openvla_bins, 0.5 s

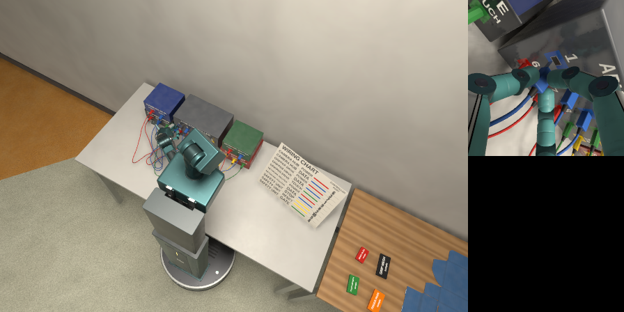R -341 -153 1781, 33 -37 87, 93 -2 -36, 13, tips 0 -17 152, 9 5 150, -14 8 152. Base. Camera 2449, 8 -46 -88

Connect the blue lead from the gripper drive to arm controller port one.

130 125 130 127 129 128 0 128 128 128 128 128 128 128 128 128 128 128 128
